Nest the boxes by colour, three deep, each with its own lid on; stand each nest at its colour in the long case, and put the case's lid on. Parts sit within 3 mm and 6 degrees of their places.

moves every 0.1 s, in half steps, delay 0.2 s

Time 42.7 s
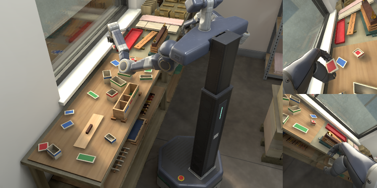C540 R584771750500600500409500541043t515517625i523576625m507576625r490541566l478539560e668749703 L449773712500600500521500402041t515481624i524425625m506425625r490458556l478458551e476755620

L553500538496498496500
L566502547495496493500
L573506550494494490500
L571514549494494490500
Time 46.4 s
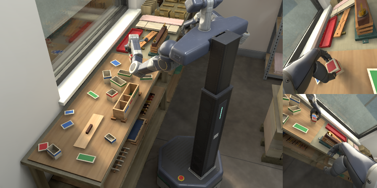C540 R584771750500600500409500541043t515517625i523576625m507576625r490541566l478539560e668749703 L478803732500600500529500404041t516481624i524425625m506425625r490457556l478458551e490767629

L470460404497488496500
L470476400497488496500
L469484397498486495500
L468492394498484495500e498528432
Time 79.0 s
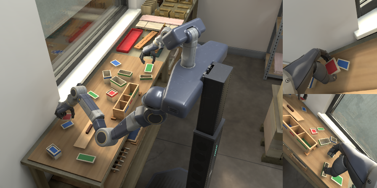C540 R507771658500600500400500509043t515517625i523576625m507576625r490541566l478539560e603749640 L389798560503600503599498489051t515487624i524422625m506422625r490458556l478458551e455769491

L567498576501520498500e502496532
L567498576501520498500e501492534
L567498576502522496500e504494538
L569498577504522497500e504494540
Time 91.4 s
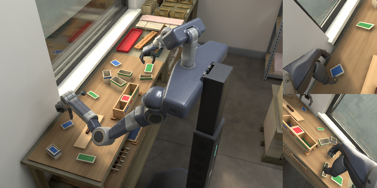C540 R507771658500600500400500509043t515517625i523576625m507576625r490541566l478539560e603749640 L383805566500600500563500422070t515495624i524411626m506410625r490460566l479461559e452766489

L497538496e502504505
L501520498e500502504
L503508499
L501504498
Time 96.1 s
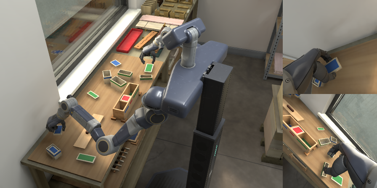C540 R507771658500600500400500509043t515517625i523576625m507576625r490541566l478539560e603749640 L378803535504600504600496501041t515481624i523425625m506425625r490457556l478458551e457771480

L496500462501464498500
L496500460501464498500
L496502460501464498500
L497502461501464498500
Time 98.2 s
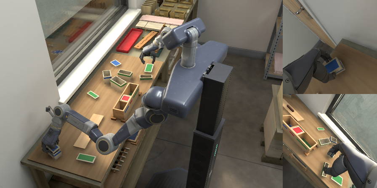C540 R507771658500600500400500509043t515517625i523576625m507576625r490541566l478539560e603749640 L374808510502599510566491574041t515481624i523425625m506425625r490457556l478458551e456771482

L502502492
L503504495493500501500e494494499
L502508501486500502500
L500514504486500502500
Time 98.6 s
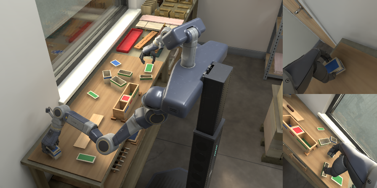C540 R507771658500600500400500509043t515517625i523576625m507576625r490541566l478539560e603749640 L374809509502599510566491574041t515481624i523425625m506425625r490457556l478458551e457771482

L502518505488500501500
hold
hold
hold
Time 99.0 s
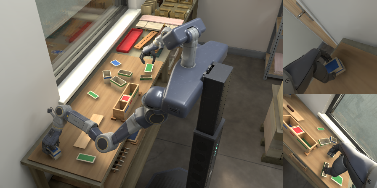C540 R508771658500600500400500509043t515517625i523576625m507576625r490541566l478539560e603749640 L374811510501600500566499575041t514481624i523425625m506425625r490457556l478458551e455770484

hold
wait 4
L503484499500500500500
L503456499
L501430498
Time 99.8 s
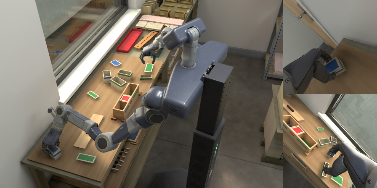C540 R508771658500600500400500509043t515517625i523576625m507576625r490541566l478539560e603749641 L374811510501600499566500575041t514481624i523425625m506425625r490457556l478458551e455770484

L503414499500502500500
L503406499
L504404502e473458500
L504404504500502500500e472454502
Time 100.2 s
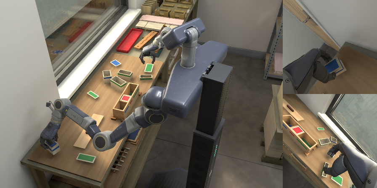C540 R507771658500600500400500509043t515517625i523576625m507576625r490541566l478539560e603749640 L374795510501600499567500574041t514481624i523425625m506425625r490457556l478458551e452765483

L504404504500504500500e473454504
L506406510500506500500
L510410516500510500500
L516436526500518500500
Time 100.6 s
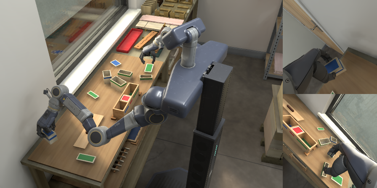C540 R507771658500600500400500509043t515517625i523576625m507576625r490541566l478539560e603749640 L375777511500600499568501573041t514481624i523425625m506425625r490457556l478458551e447757483

L521466535502524501500
L520488532502520501500
L515496523500514500500
L508500511501508498500
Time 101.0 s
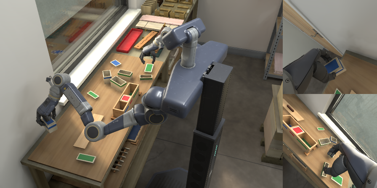C540 R507771658500600500400500509043t515517625i523576625m507576625r490541566l478539560e603749640 L378763517500600499577501564041t514481624i523425625m506425625r490457556l478458551e445752485

hold
hold
hold
B501498500
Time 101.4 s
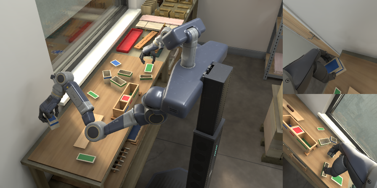C540 R507771658500600500400500509043t515517625i523576625m507576625r490541566l478539560e603749640 L380762520500600500581500559041t514481624i523425625m506425625r490457556l478458551e445753486

B502493499
B504486497
B506478496
L505496507499500502500 B508470494
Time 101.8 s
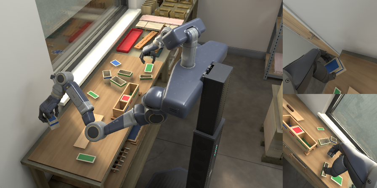C540 R508770659500600500400500509043t515517625i523576625m507576625r490541566l478539560e603749642 L380763521501600500581499559041t514481624i523425625m506425625r490457556l478458551e445753487

B509463493
B511457492
B512452491
B514448490
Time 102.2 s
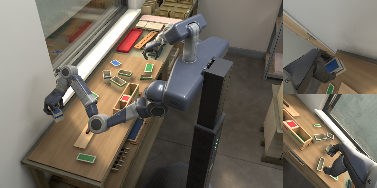C540 R513771672500600500401500511043t515517625i523576625m507576625r490541566l478539560e609749653 L383762537500600500582500557041t514481624i523425625m506425625r490457556l478458551e448753502

B515444490
B516440489
B516437488
B516435488
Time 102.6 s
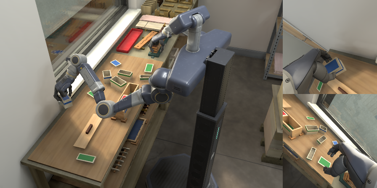C540 R524771696500600500401500514043t515517625i523576625m507576625r490541566l478539560e619749675 L390762565500600500584500555041t514481624i523425625m506425625r490457556l478458551e454753528

B517434488
B517434488
B517435488
B516437488
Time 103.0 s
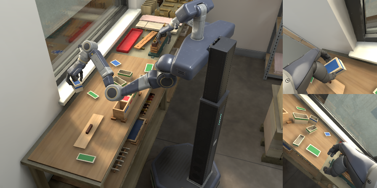C540 R542771730500600500402500518043t515517625i523576625m507576625r490541566l478539560e637749708 L402762605500600500586500551041t514481624i523425625m506425625r490457556l478458551e465753568

B515440489
B514444490
B514448490
B513453491
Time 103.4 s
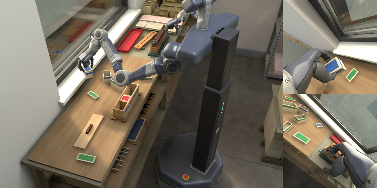C540 R555771755500600500402500521043t515517625i523576625m507576625r490541566l478539560e648749726 L412762634500600500587500549041t514481624i523425625m506425625r490457556l478458551e472753591

B511458492
B509464493
B507471495
B506479496
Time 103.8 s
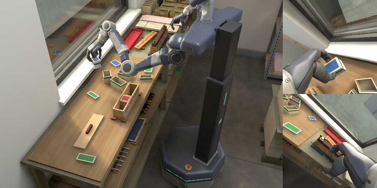C540 R568771777500600500403500524043t515517625i523576625m507576625r490541566l478539560e659749745 L421762660500600500589500546041t514481624i523425625m506425625r490457556l478458551e480753615

Lt503479495 B504486497
B502493499
hold
hold
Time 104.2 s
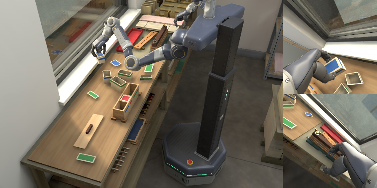C540 R574771787500600500403500525043t515517625i523576625m507576625r490541566l478539560e665749754 L426762672500600500589500545041t515481624i523425625m506425625r490457556l478458551e484753626

hold
hold
Lt501479495
hold
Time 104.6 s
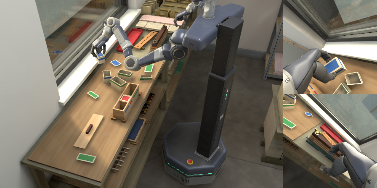C540 R574770786500600500403500525043t515517625i523576625m507576625r490541566l478539560e665749754 L426762671500600500589500545041t516481624i523425625m506425625r490457556l478458551e484753627

hold
hold
L507498504503508499500i500509498
L514500512504516496500
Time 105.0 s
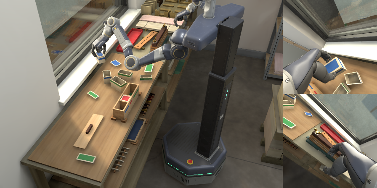C540 R574771787500600500403500525043t515517625i523576625m507576625r490541566l478539560e665749754 L426762672500600500589500545041t516481624i523425625m506425625r490457556l478458551e484753627

L521506517507524495500
L523518521508528493500
L520552519507524495500
L515586514504516496500
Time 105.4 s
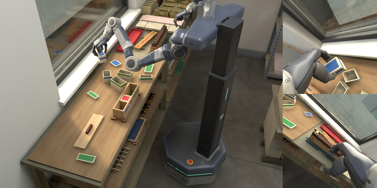C540 R574771787500600500403500525043t515517625i523576625m507576625r490541566l478539560e665749754 L428763675502600503594497534041t516481624i524425625m506425625r490457556l478458551e485755626

L510598507504508497500
L505592503503504499500e529544483
L503572499
L501550498
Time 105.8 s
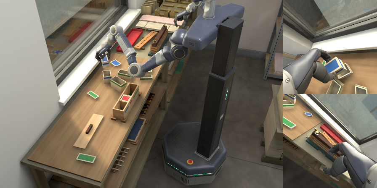C540 R574771787500600500403500525043t515517625i523576625m507576625r490541566l478539560e665749754 L432779678507600506597492522041t516481624i524425625m506425625r490457556l478458551e491765623

L501528498
L502514496
L501506498
hold
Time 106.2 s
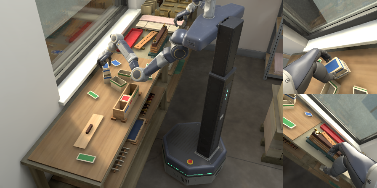C540 R574771787500600500403500525043t515517625i523576625m507576625r490541566l478539560e665749754 L432792679507600506597492521041t516481624i524425625m506425625r490457556l478458551e495771621

hold
hold
L502502496497502501500
L504506496497504501500t500479495i499510499
L504508496
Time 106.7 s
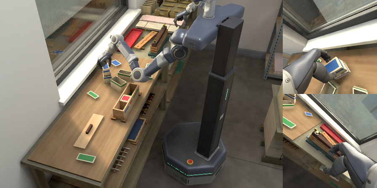C540 R574771787500600500403500525043t515517625i523576625m507576625r490541566l478539560e665749754 L432793679507600506597492521041t516481624i524425625m506425625r490457556l478458551e495771621

L502506496
L498504495
L496502494
L501506498493500505500
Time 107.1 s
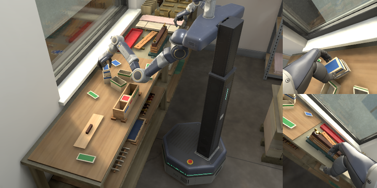C540 R574771787500600500403500525043t515517625i523576625m507576625r490541566l478539560e665749754 L432794678507600505598493519041t515481624i524425625m506425625r490457556l478458551e496772620

L507510504488500510500
L507506504
L504500502498500504500
L501498498
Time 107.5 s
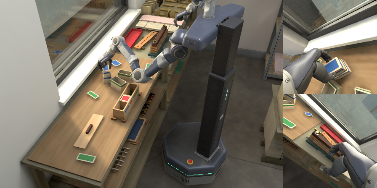C540 R574771787500600500403500525043t515517625i523576625m507576625r490541566l478539560e665749754 L432796678503600500598497519041t515481624i524425625m506425625r490457556l478458551e497773621

hold
hold
L501488498
L503478499
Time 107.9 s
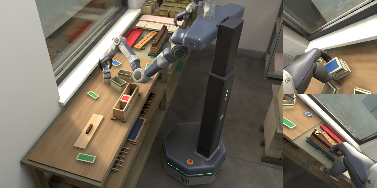C540 R574771787500600500403500525043t515517625i523576625m507576625r490541566l478539560e665749754 L433796678502600499598499519041t515481624i524425625m506425625r490457556l478458551e497773621

L502480496508498497500
L498486495514496494500
L497494496512496495500
L497498496
